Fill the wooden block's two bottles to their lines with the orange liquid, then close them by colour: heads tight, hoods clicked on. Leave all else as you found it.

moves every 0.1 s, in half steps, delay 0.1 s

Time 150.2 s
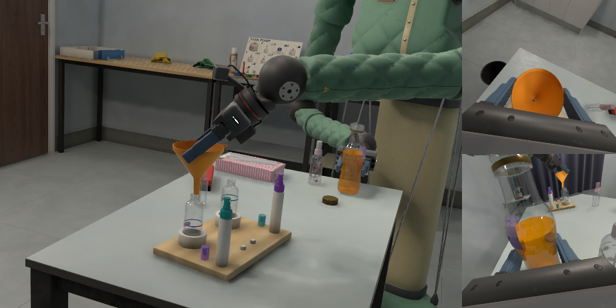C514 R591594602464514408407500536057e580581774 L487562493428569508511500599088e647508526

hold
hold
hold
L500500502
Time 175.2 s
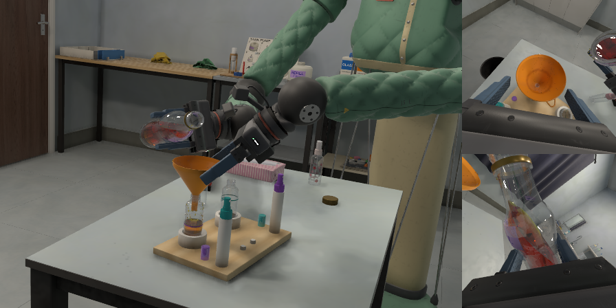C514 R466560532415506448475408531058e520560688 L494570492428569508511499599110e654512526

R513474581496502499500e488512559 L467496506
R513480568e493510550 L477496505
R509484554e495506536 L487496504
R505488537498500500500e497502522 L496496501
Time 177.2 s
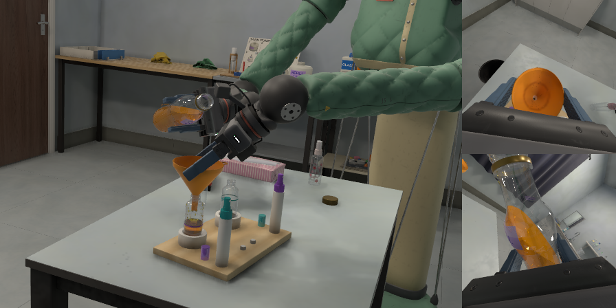C514 R469555549414505448474409533058e518563704 L488570493428569508510499599088e648512528

L502488502
L502480502
L502472502
L502460502
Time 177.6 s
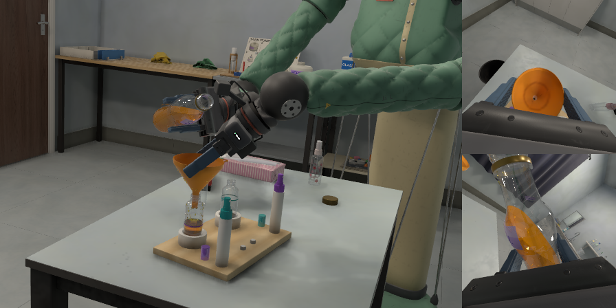C514 R469555549414505448474409533058e518563704 L488567493428569508510499599088e648511527

L502452502e484480496
L505446509500504502500
L512446518500508500500
L523452539500518500500
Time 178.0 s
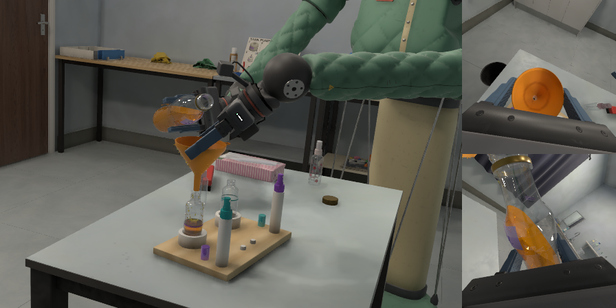C514 R469555549414505448474409533058e518563704 L489558494428568510513500599088e651506524

L532458559498530500500
L547478581498540498500e518510499
L553494596500546498500e520516503
L554514594500546498500e515524508
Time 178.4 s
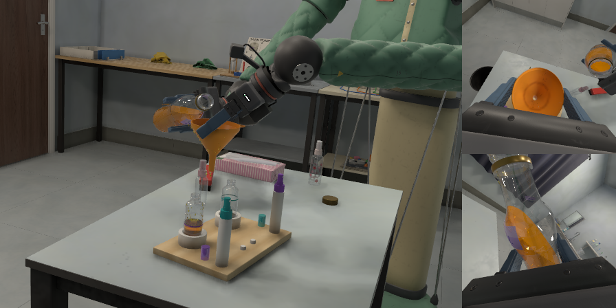C514 R469555549414505448474409533058e518563704 L497553509433569527537500593088e659506522

L547526585500542498500
L534526561500532498500
L523520539500520500500
L511510520500510500500
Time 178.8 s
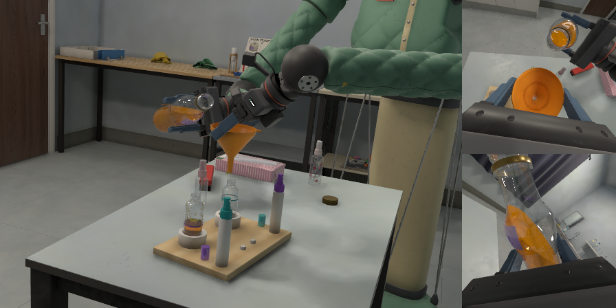C514 R469555549414505449474409533058e518563704 L505558521441570541558500582088e662511524

R502496502
hold
hold
hold
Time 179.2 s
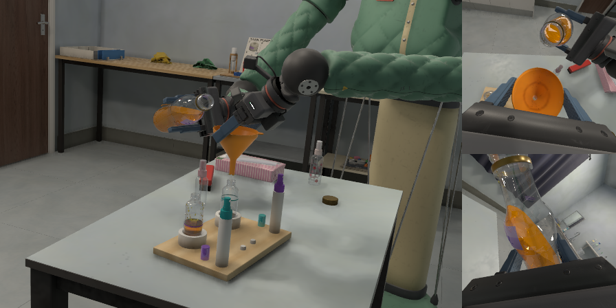C514 R469555549414505448474409533058e518563704 L505558522442570542559500581088e662511524

hold
hold
hold
hold
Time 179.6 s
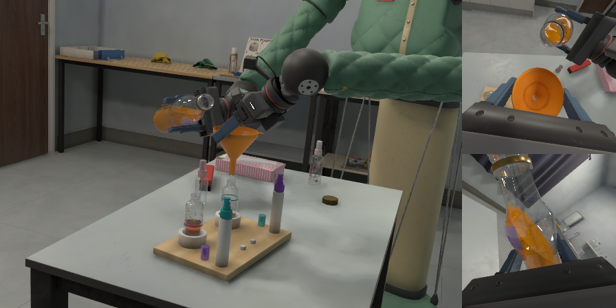C514 R469555549414505448474409533058e518563704 L505558522442570542559500581088e662511524

L500498502
L500500502
L502504502
L502506502
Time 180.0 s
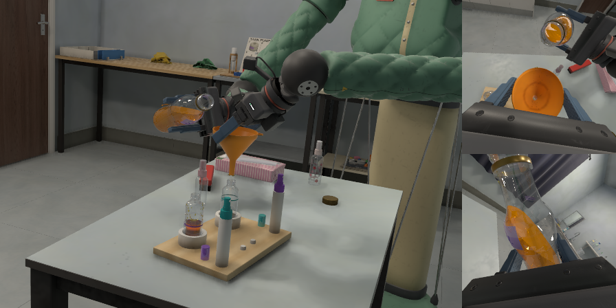C514 R469555549414505448474409533058e518563704 L505559522442570542559500581088e662511524

L502506502
L500506502
L500508502
L502508502
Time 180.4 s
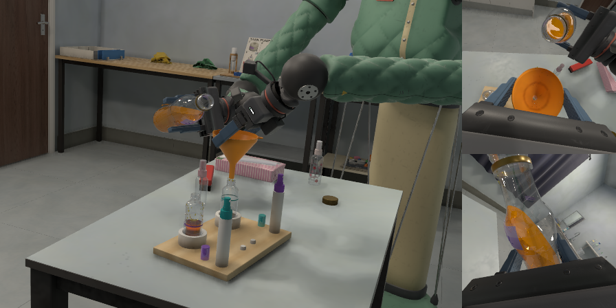C514 R469555549414505448474409533058e518563704 L505561522442570542559500581088e662512524

L502506502
L502502502
L499500504
hold
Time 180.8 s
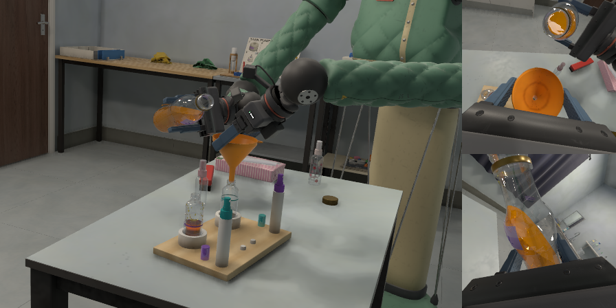C514 R469555549414505448474409533058e518563704 L505563522442570542559500581088e662513525

hold
hold
R506500501 L502500502
R512504498 L502508502
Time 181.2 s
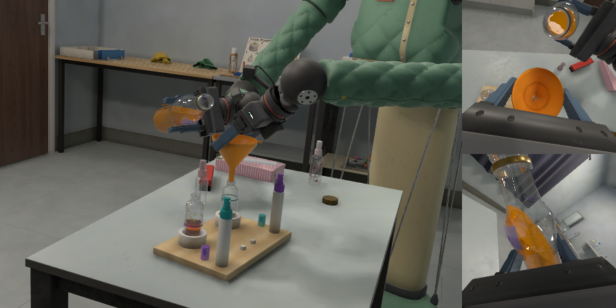C514 R469556549414505448474409533058e518563704 L505563522442570542559500581088e662513525

R521512495 L502516502
R525516491 L500520502
R529522492 L500520502e479508509
R532522490 L501516504
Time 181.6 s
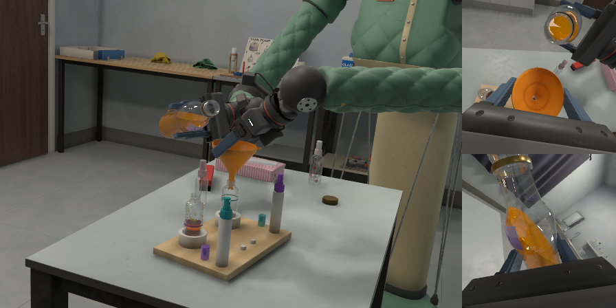C514 R474560547414505449474409533058e521565702 L505568522442570542559500581088e661515526

R530520490 L502508502
R527518492e515504478 L502504502500500500522
R521516495e509502481 L500500502
R516510498
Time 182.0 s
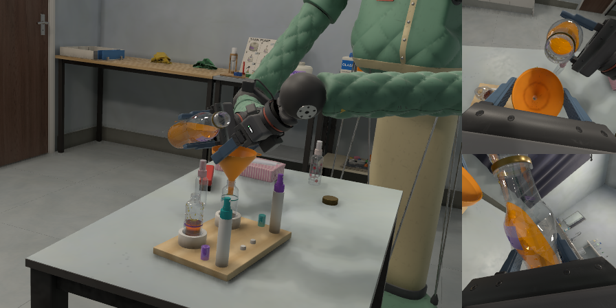C514 R479564545414505449474409534058e525566700 L506570522442570542559500581106e661515526

hold
hold
hold
R502496502 L502496502
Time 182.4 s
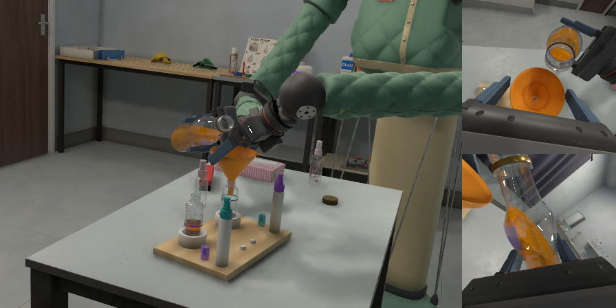C514 R480565545414505449474409533058e525567700 L505570522442570542559500581110e661516526

L508496497
L517494490
L533494478
L547494470
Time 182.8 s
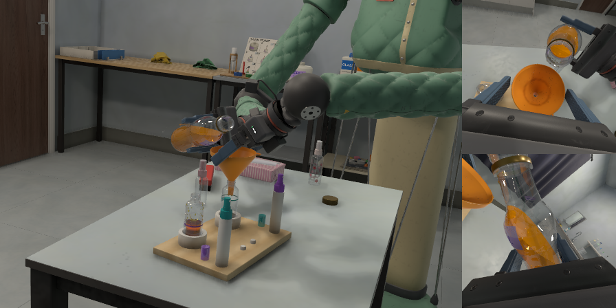C514 R481565545414505448474409533058e525567700 L509569519442570542559500581110e664515525

L558494462
L560492462e529496494
L558492462e527494494
L551492465e521496495
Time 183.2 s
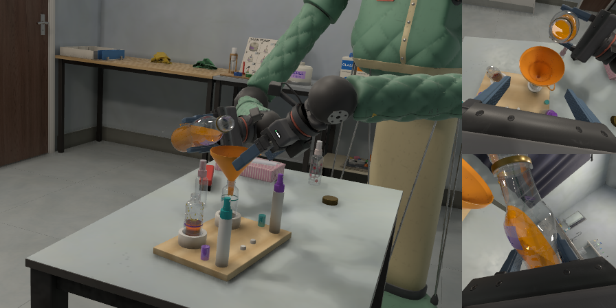C514 R481565545414505448474409533058e525567700 L521569511442570542559500581110e674514523

L540494473500502500500
L525494483
L513496494
hold
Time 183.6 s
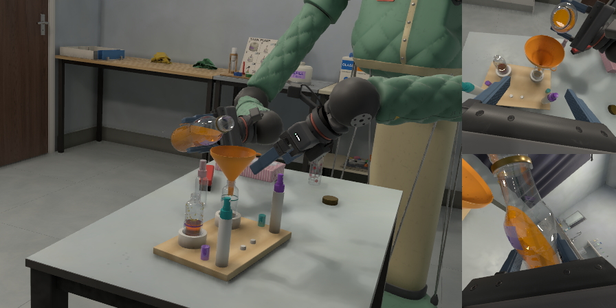C514 R481565545414505449474409533058e525567700 L527568506442569543559500580110e678514523

hold
hold
R499498504505500505500
R497500506511500508500
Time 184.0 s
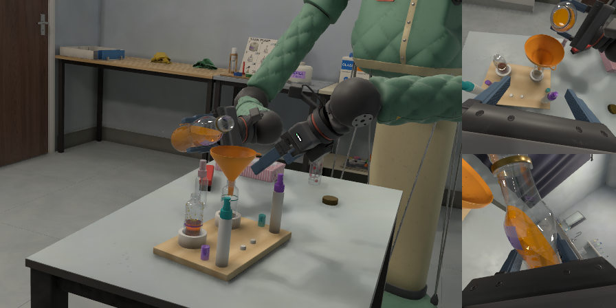C514 R481566545414505449475409532058e525567700 L527568506442570543559500580110e679514523

R495502505513500510500
R497500506513500510500
R497496506511500510500
R499490506509500507500
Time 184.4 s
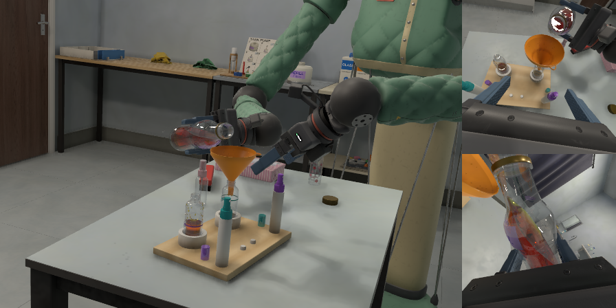C514 R480566545414504449481405524058e523566700 L527568506442570543559500580110e679514523

R499488504509500507500
R499486504509500507500
R497486504507500507500
R499488504505500505500e490490486
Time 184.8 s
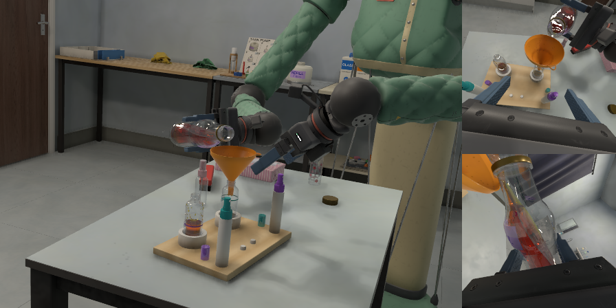C514 R480565546414503449486403518058e522565701 L527568506442570543559500580110e679514523

R499490504505500505500
R500490502
R502492502504500503500
hold
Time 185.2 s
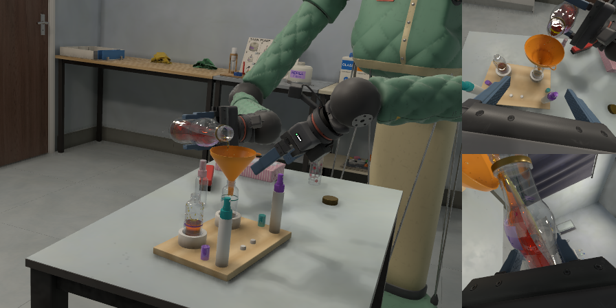C514 R480564546414502449489402514058e520564700 L527568506442570543559500580110e679514523

hold
hold
hold
hold
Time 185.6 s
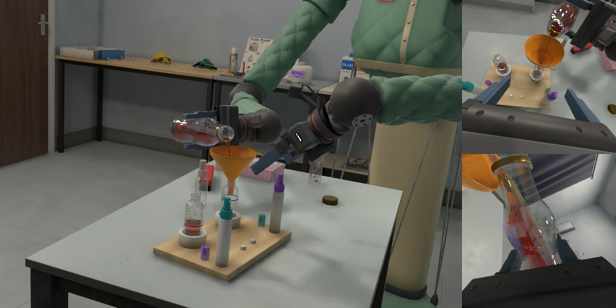C514 R480563546414502449489402514058e520564700 L527568506442570543559500580110e679514523

hold
R500494502
R500494502502500502500
hold
